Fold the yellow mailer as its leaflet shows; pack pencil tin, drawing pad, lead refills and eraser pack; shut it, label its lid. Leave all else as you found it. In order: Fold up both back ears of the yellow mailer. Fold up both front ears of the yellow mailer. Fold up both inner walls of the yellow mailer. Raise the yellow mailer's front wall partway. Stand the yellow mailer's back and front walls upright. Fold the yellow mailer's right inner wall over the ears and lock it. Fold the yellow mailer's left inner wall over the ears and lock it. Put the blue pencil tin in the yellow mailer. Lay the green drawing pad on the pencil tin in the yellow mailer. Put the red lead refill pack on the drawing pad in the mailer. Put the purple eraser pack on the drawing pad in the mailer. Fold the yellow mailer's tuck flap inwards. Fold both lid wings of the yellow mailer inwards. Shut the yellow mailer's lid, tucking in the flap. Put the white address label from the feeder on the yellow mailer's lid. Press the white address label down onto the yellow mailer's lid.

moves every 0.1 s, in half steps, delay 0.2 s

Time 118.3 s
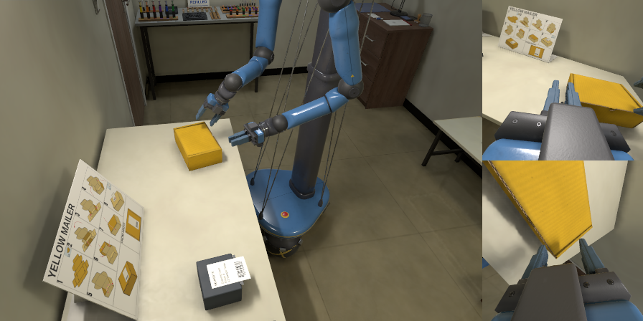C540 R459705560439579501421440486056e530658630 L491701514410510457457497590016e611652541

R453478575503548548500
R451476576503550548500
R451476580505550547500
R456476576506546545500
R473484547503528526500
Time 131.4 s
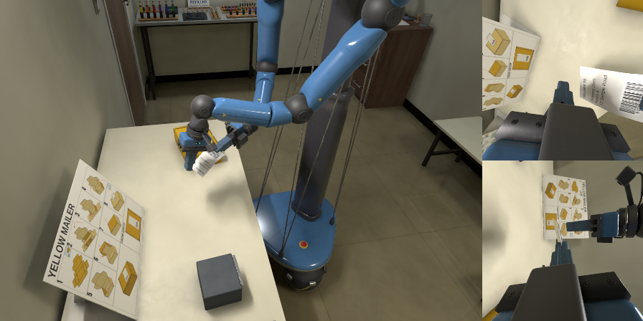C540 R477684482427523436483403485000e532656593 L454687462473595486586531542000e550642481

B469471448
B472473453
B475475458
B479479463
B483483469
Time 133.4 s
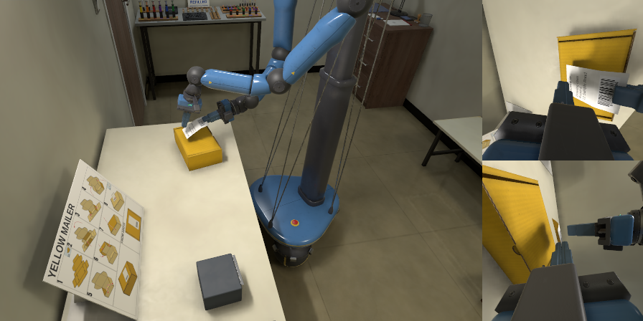C540 R460700547411522461480403491000e552658634 L441700538470595495594530514000e538642531

R503534503
R503510501
hold
hold
hold
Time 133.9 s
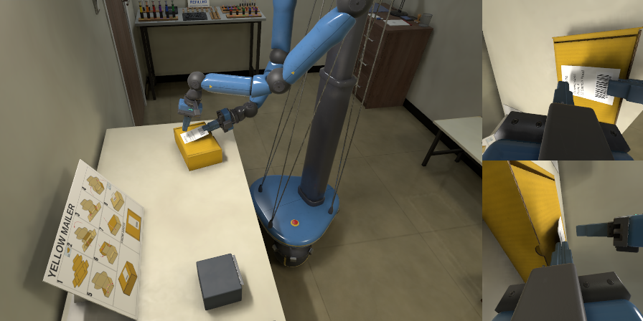C540 R460709547411522461480403491000e550658629 L441704538470595495594531514000e538642532

hold
hold
hold
hold
R501502504500498500500 L504534500
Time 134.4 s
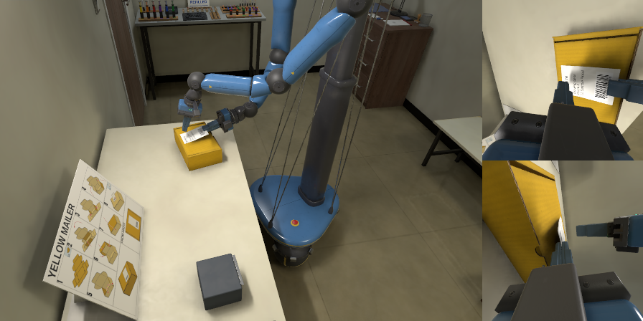C540 R460709546411522461479403491000e550658629 L441704538470595495594531514000e538642531

R501504508500496500500 L508564499
R500504506 L506554500
R501502502500500500514 L501526502
R501500502500500500500 L500510500
hold
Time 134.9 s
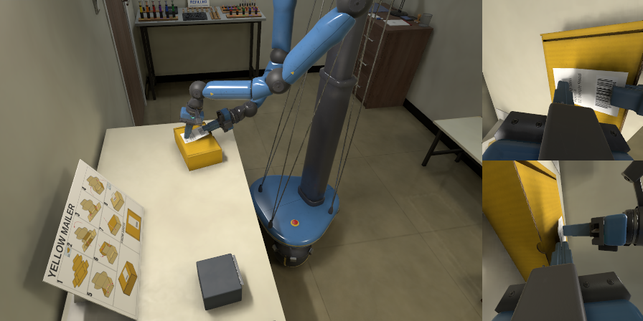C540 R460710547411523460479403491000e550658630 L442714538470595495594530514000e538642532

hold
hold
R497496499
R503492503
R532488518
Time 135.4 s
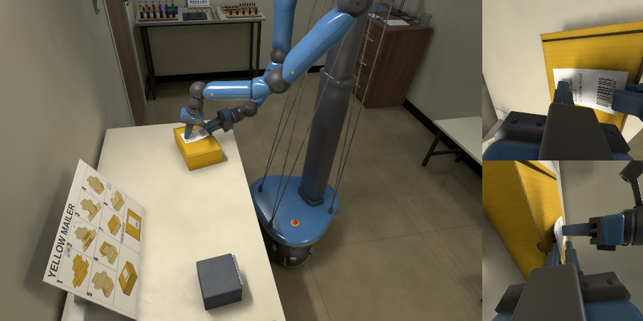C540 R460710548411522459480403491014e550658630 L442714538470595495594531514000e537641532

R563482536
R568478551
R560476563 L503502501
R550474571 L515492507
R540476568 L531484514
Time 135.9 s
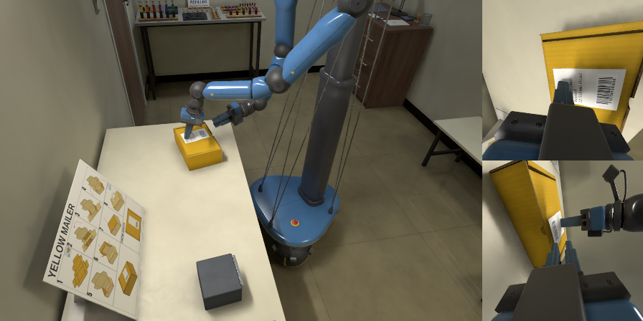C540 R473705557411523460479403491014e556656642 L442714538469595495594531514000e537641532

R524484542 L536490516
R509494514 L536502516
L523514511
L507518502
L502512499
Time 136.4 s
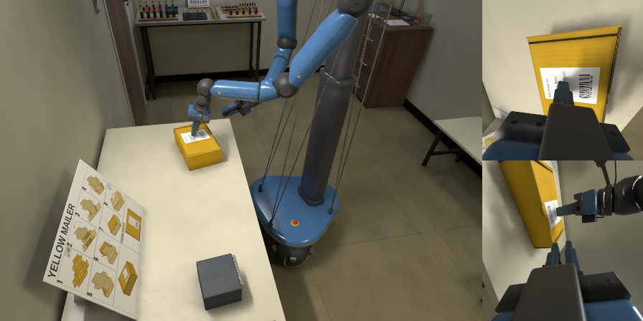C540 R481701568411523459479403491014e561651657 L450713542470595495594531514000e545647532

L503504501
L517492506
L535482515
L539486518
L536502516
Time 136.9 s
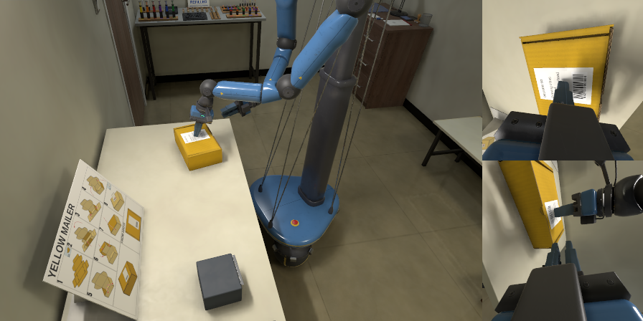C540 R480702568411523459479403491014e560651657 L453713543470595495594531514000e548648532

L522516509
L508520504
L501514502
hold
hold
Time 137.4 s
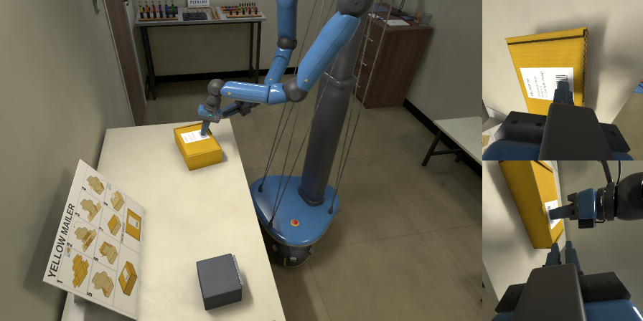C540 R481701568411522459480403491014e560651657 L460715546470595495594531514000e555651532

R486470531500500500540 L502478499500500500540
R472440562500500500540 L508450499500500500540
R471434571500500500540 L530436493501500502540
R475438565500500500540 L556438485500500500540
R484454542498500501540 L571438480500500500540
R493480515499500503540 L577438478500500500540
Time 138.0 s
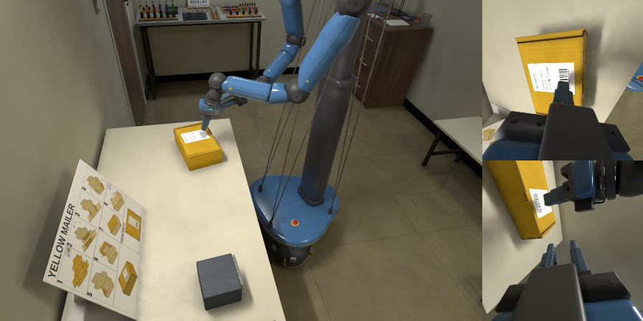C540 R476692578412523459479403491037e575647658 L462706545469595495594531514000e559653532

R496496501501500502529 L576438476499500498540
L574438476499500498540
L554458484500500500540
L523484493500500500527
hold
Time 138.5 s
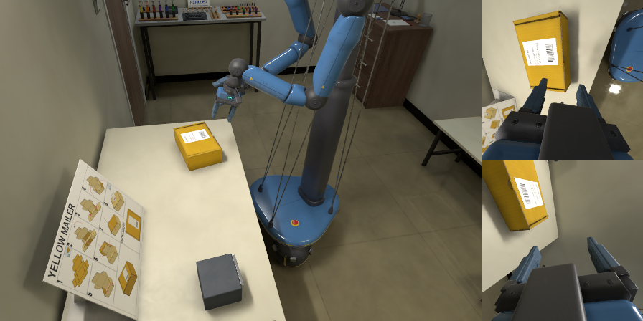C540 R474686584411522459480403491094e585644653 L483688539469595495594531513066e576657528

L500500500
hold
hold
hold
hold
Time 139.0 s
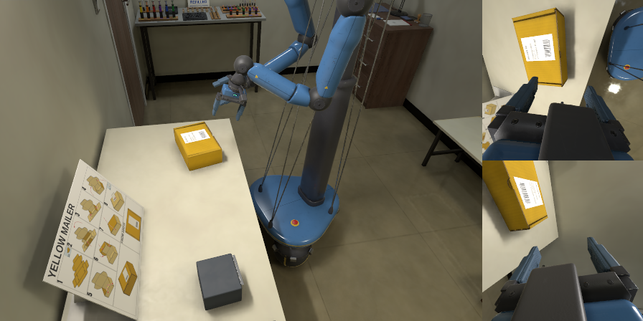C540 R474686584411522459480402491094e585644653 L486686538469595495594531513093e578658527

hold
hold
hold
hold
hold
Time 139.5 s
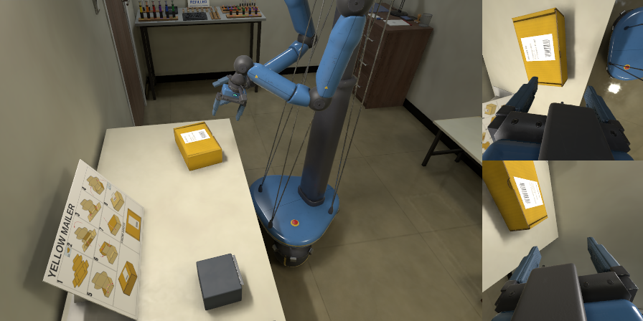C540 R474686584411522459480402491094e585644653 L486686538469595495594531513093e578658527

hold
hold
hold
hold
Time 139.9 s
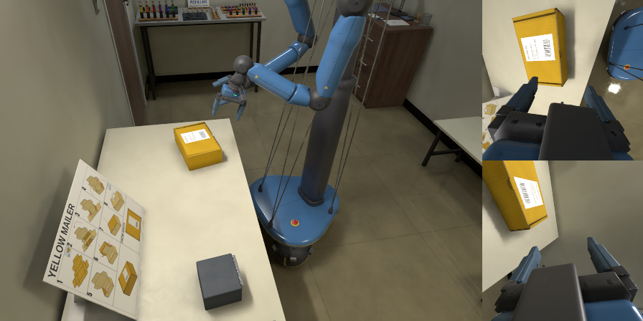C540 R474686584411522459480402491094e585644653 L486686538469595495594531513093e578658527

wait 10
R500500500
done
